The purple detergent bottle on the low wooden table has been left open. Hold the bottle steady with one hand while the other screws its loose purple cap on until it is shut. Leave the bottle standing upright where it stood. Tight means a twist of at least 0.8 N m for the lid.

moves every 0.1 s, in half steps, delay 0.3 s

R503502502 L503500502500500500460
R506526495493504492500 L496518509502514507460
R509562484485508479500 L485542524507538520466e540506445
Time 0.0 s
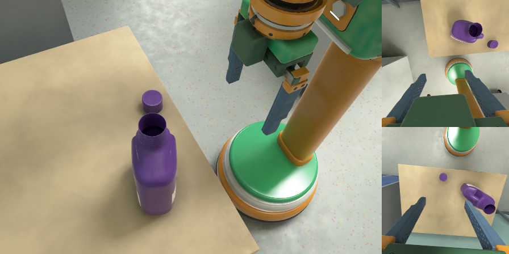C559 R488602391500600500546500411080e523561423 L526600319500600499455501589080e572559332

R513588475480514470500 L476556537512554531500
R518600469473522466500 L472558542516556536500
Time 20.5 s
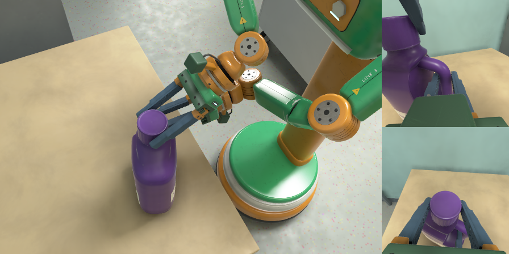C559 R487646334426557465458501591057e524590401 L486668353408524470469500595024e571632336

R506500495502406501500
R510502497502400501500
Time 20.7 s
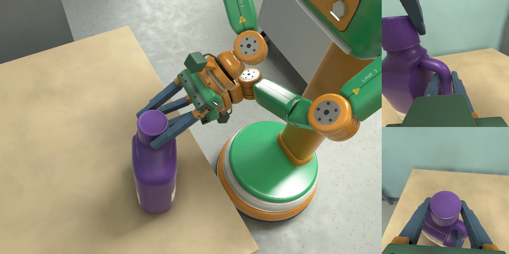C559 R488646334428557460452501588057e522590403 L486668352408524469468500595024e571632336

R511504498502404501500
R513498499499416502500
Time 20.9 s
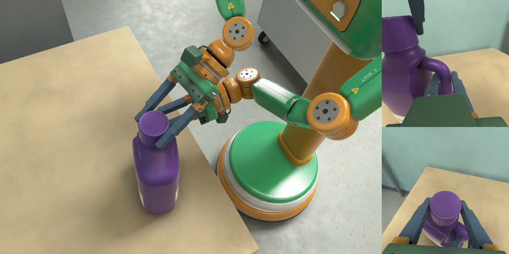C559 R489646333440557444432501573057e517588411 L485668352408524469468501595024e571632336

R513492499499430502500
R510496503500456500500
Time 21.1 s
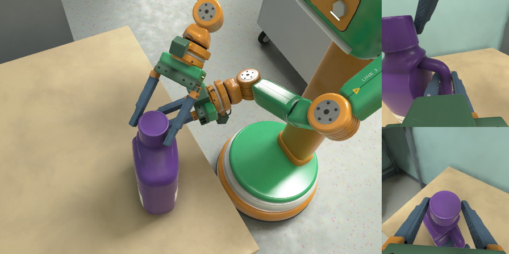C559 R489646332464557426410501544076e513587421 L485668352408524469469501595024e571632336

R509500504501482498500
R506500502
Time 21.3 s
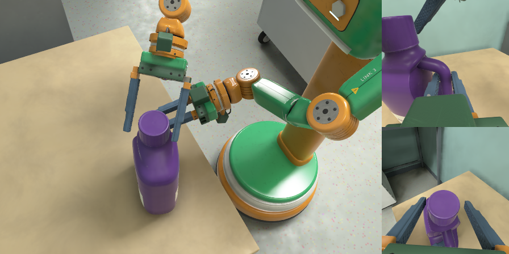C559 R490646332489557418401500513079e513585422 L485668352408524469468501595024e571632336

hold
R502500501500500500460
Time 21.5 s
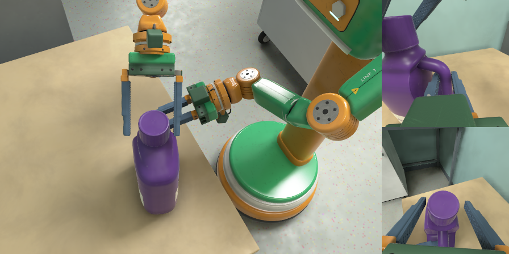C559 R491646332504557418400500495079e513587419 L485668352408524469468501595024e571632336

R502500501500504500460
R502500501500508500460
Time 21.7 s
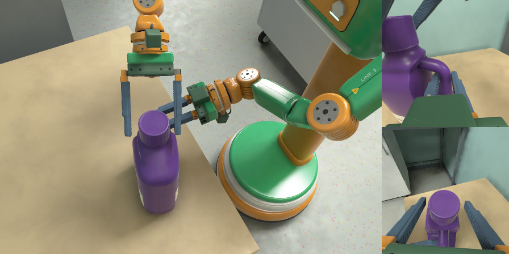C559 R491646332506557418400500493079e513587419 L485668352408524469468501595024e571632336

R499500502500520500490e495496514
R496500502500532500490
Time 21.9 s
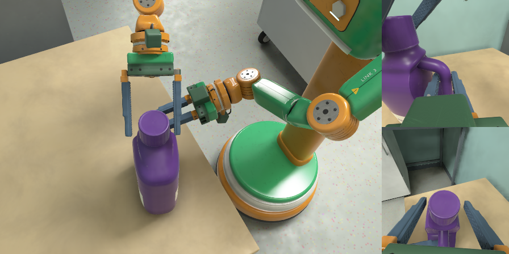C559 R491646332506557418400501493066e513587419 L485668352408524469468501595024e571632336

R496500502500538500490
R495500504502540501500
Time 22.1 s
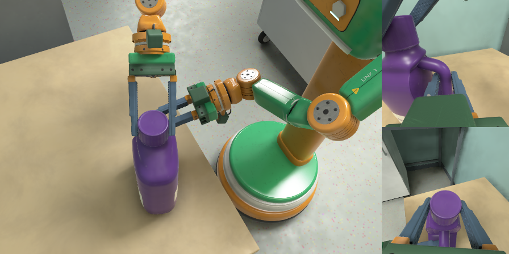C559 R491646332504557418400501496056e513587419 L485668352408524470469501595024e571632336

R496500505502540501500
R496500505502538501500
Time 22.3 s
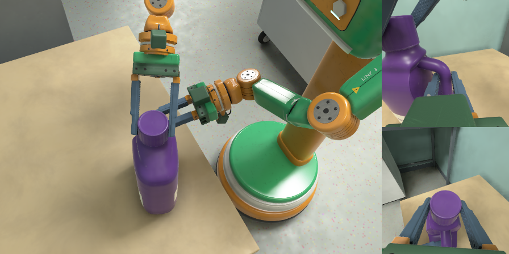C559 R491646332494557418400501507056e513586421 L485668352408523469469501595024e571632336

R496500505502540501500
R499500504502542501500
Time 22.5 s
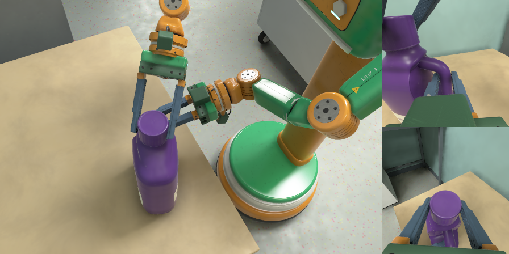C559 R490646332482557420402500522056e512585422 L486668352408523469468500595024e571632336

R499500504502542501500
R502500504501542498500
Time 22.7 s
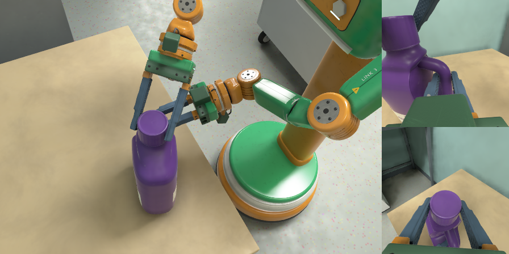C559 R490646333472557423406500535056e512585422 L486668352408523470469500595024e571632336

R505500504501536496500
R508500503501526496500
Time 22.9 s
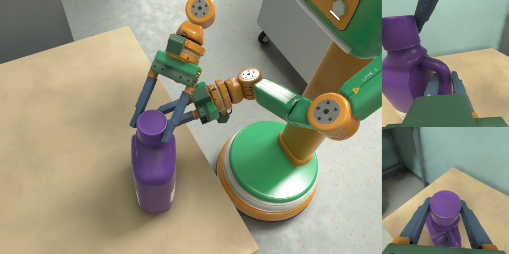C559 R489646333460557428412500548056e513585419 L486668353408524470469500595024e571632336

R508500503501520496500
R508502503501518496500
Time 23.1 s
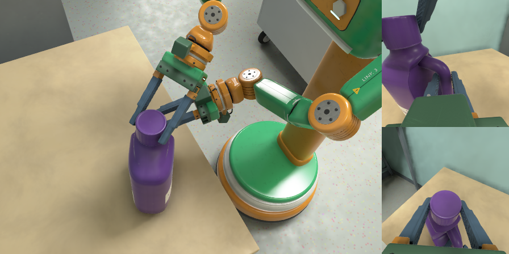C559 R488646333450556434420499559056e515586416 L486668353408524470469500595024e572632336

R509502504499518494500
R510502503499520494500
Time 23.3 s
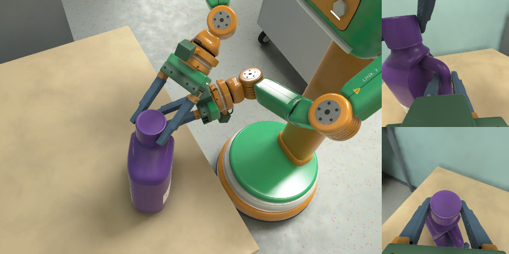C559 R488646333445556438425498566056e516586413 L487668353408524470469500595024e572632336

R509502502499520494500
R500500500500498500500 L500500500500500500500
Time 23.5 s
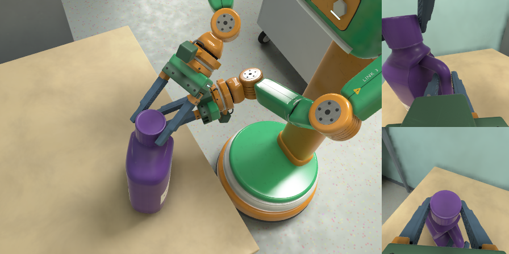C559 R488646333442556441428498569056e516586412 L487668353408524470469500595024e572632336

hold
hold
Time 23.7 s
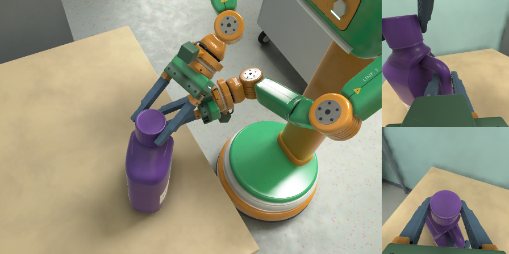C559 R487646334439556444431498572056e517586410 L487668353408524469468500595024e572632336

R504500501
hold
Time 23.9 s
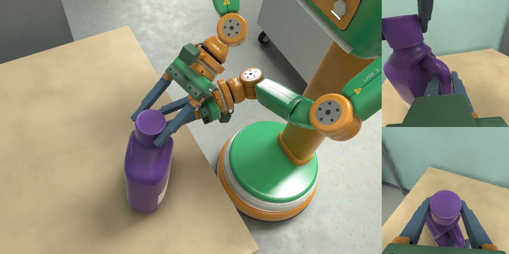C559 R487646334439556445432498573056e518586410 L487668352408524469468500595024e572632336

R504500501500498500524 L502500501500502500514
L502500501
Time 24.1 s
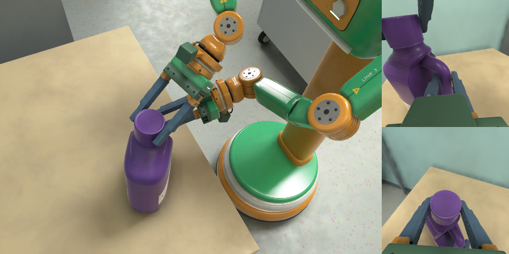C559 R487646334439556444431499573056e517586411 L486668352408524469468500595024e572632336

hold
hold
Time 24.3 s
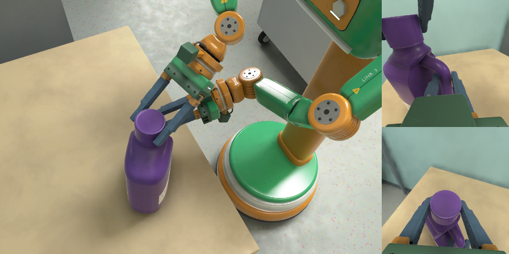C559 R487646334439556444431498573056e517586411 L487668352408524469468500595024e572632336

L503498502
R512490511 L520494510
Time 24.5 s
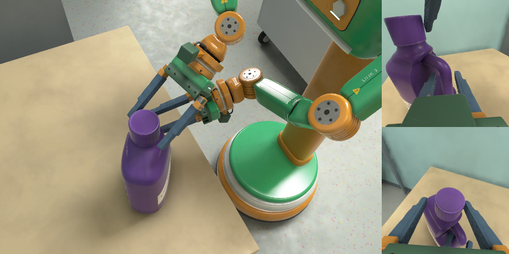C559 R487646334440556444431498572080e517586411 L487668352408524469468500595038e572632336

R525476523 L544488518
R538464536 L565482526
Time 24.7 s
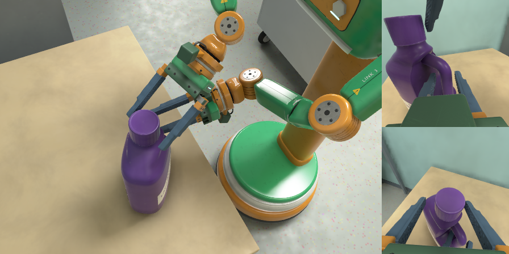C559 R487646334440556443431498572080e517586411 L487668352408524469468500595038e572632336

R546456541 L579478531
R549454545 L580478529e523512492
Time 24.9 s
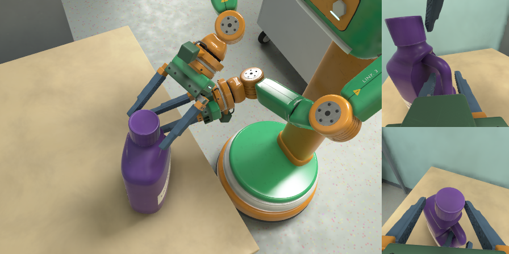C559 R488645334440556443431498572080e517585411 L488668353408524470469500595038e572632335

R550456547 L574480524e518510496
R545458543 L548488515
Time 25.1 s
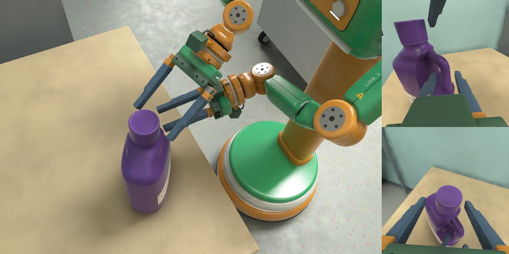C559 R492641338440556443431498572080e516582414 L495666356408524470469500595038e575633333

R540462537
R527476525
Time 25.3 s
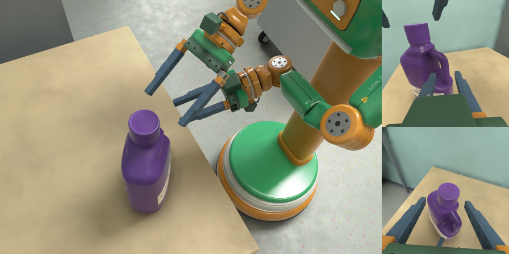C559 R497636343440556443430498572080e516577417 L504664359408524470469500595038e578635332

hold
hold
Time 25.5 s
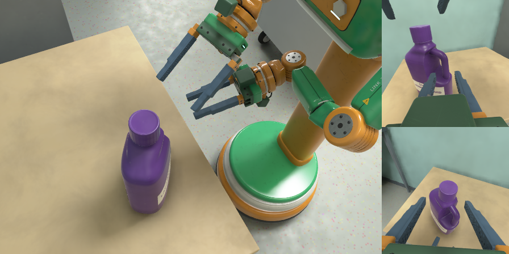C559 R502632347440556443430499572080e517573420 L509662361408524470469500595038e579636332

hold
hold
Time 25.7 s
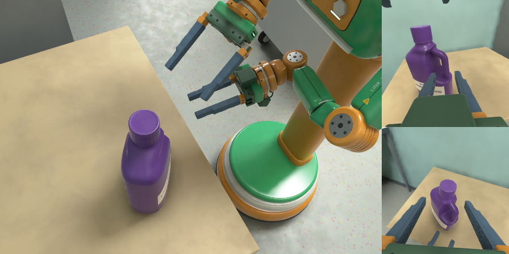C559 R505629350440556443430498572080e517570421 L510662361408524470469500595038e580636332

hold
hold
